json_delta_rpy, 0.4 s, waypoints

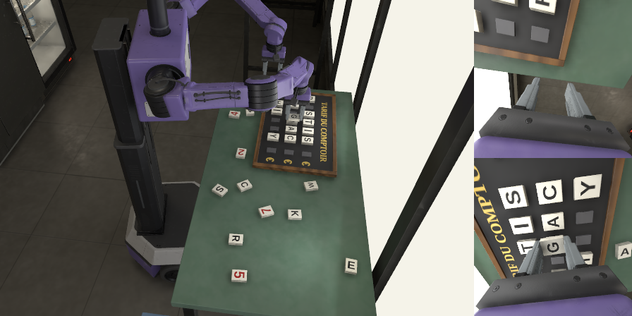R 523 -23 881, 0 -1 -100, -99 14 0, 42. L 466 250 892, 0 0 -100, -98 21 0, 51. Base. Camera 236 -1225 1896, 4 70 -72, 100 -5 1

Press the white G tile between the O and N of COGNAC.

{"right": {"position": {"x": 8.6, "y": 63.1, "z": -18.1}, "rotation": {"roll": 0.3, "pitch": 0.1, "yaw": -3.7}, "grip": 0.34}, "left": {"position": {"x": 0.0, "y": 0.1, "z": 0.0}, "rotation": {"roll": -0.3, "pitch": 0.4, "yaw": 0.0}}, "base": {"forward": 0.0, "left": 0.0, "turn_left": -0.1}}
